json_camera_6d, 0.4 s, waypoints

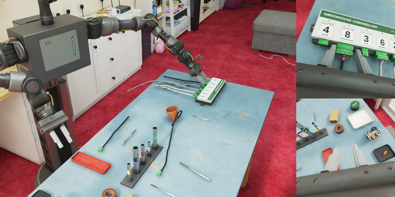R -332 176 1193, 53 85 -5, -68 39 -62, 33. L 369 -114 1950, 64 77 6, -48 46 -74, 47. Base. Camera 966, -2 -85 -52
{"right": {"position": [-0.332, 0.176, 1.193], "rotation": [0.508, -0.363, -0.781, -0.678, 0.392, -0.622], "gripper": 0.033}, "left": {"position": [0.369, -0.114, 1.950], "rotation": [0.597, -0.447, -0.666, -0.485, 0.460, -0.744], "gripper": 0.047}, "base": [0.000, 0.000, 0.000]}

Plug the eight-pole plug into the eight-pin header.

{"right": {"position": [-0.331, 0.175, 1.193], "rotation": [0.508, -0.363, -0.781, -0.678, 0.391, -0.623], "gripper": 0.033}, "left": {"position": [0.354, -0.112, 1.963], "rotation": [0.597, -0.446, -0.666, -0.485, 0.461, -0.743], "gripper": 0.047}, "base": [0.000, 0.000, 0.001]}
